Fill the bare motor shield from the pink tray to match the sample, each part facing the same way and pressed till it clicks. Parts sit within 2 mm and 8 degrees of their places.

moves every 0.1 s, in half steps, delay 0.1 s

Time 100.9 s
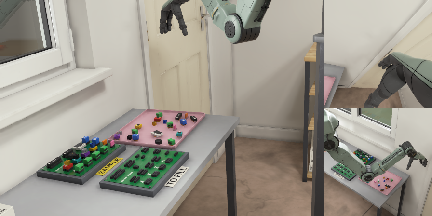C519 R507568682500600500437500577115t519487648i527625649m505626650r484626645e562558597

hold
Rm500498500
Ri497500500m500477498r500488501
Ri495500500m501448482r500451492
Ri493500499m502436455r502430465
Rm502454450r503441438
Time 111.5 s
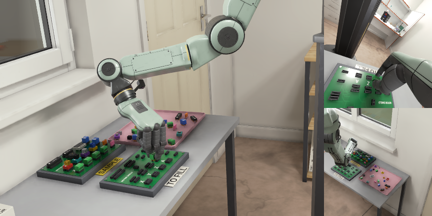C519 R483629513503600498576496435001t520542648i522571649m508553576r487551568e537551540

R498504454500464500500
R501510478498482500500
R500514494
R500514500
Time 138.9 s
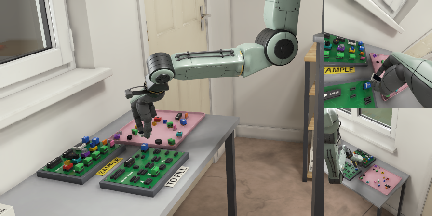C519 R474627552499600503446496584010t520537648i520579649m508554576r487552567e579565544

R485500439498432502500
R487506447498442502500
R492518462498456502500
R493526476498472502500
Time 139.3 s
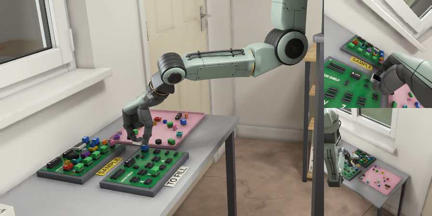C519 R472628540498600503416497554010t520537648i520579649m508554576r487552567e585566545

R497530488498486502500
R500526496
R500518500
R500510500
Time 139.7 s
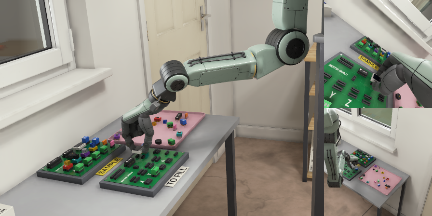C519 R471634539497600502413497549010t520537648i520579649m508554576r487552567e585566545

R500504500
hold
hold
R500502500498498498500
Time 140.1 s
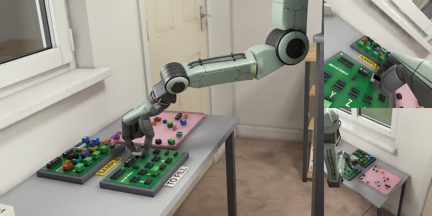C519 R471634539497600501413497549010t520537648i520579649m508554576r487552567e585566545

R502504500498496496500
R500508500498496498500
R500510500
R500510500
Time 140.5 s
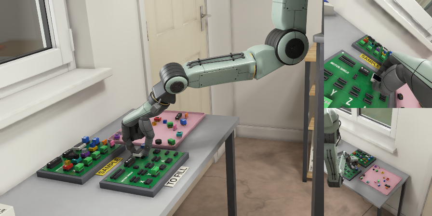C519 R472636539499600500412499547010t520537648i520578649m508554576r487552567e584566545

R502512500
R502514500500500498500
R502516502
R502518502
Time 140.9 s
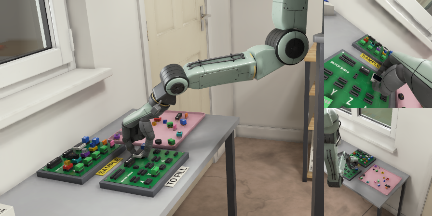C519 R472637539499600500412499547010t520537648i521578649m508554576r487552567e584566545

R504518500
R504516500
hold
hold
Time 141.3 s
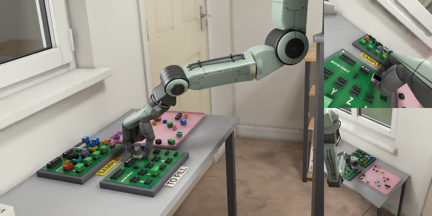C519 R472637539499600500412499547010t519537648i520579649m508554576r487552567e584566545

R502508500t501507498i501493498
R500502500t501500500i500499500
R500500500t500499500i500501500
R500498500
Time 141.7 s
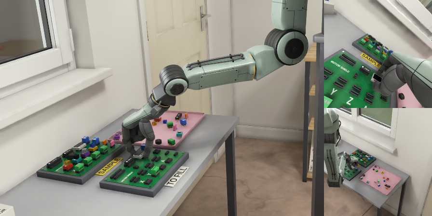C519 R472637539499600500412499547012t519536648i520580649m508554576r487552567e584566545

R500490500t500499500i500501500
R500480504
R499470522
R498464546t500498500i500501500m500499514r500496513
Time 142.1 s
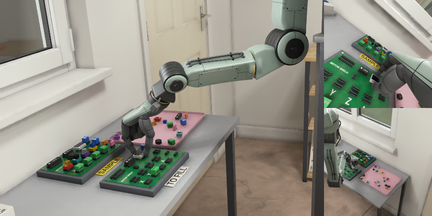C519 R472633541499600500412499547013t519535648i520581649m508554576r487552567e585566545

R494464576t500499500i499502500
R493470602502500502500t500503500i500498500m500500510r500498509
R492482616t500499500i500501500m500500503r500500503
R492494620i500497500
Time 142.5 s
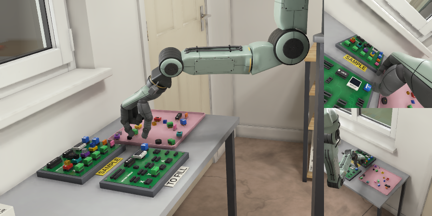C519 R470627561499600500412499547012t519536648i520581649m508552589r487548579e586566546

R492498620t500503499i500496499m500500499r500500499
R492500620t501511498i501490498m500500496r500500496
R492500620502500502500t502516496i502487497
R492502618t500495501i500503501m500500502r500500502
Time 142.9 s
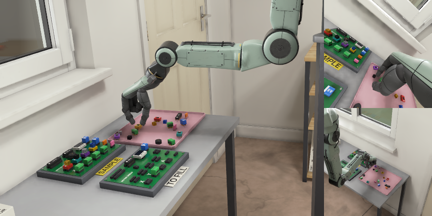C519 R468627588498600500411498546000t520544646i521572648m508552586r487548577e579565549

R492510614504500502500i499507502m500500503r500500503
R493518606
R494526582m499500501
R495526556
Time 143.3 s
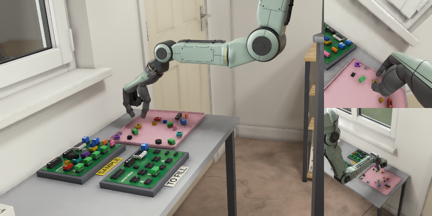C519 R467630610497600501411497546013t519534648i521579650m508552589r487548579e571564556

R499522528
R499514510
R500508500
R500504500
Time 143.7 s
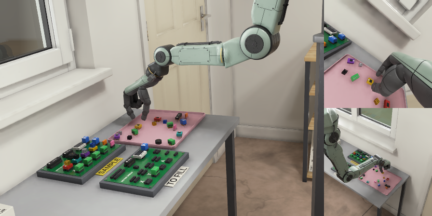C519 R467634614497600501411497546013t519533648i521579650m508552590r487548579e569563558

hold
hold
hold
R496512492
R495524486500502500500
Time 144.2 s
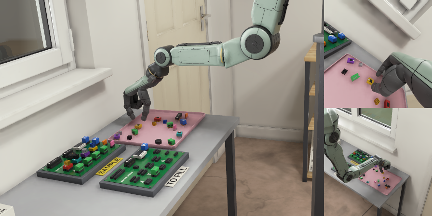C519 R466634614497600502411497546013t519533648i521579650m508552590r487548579e568563558

R497528490
R498526498t500502500
R500518500t500505500i500497500
R500512500t500505500
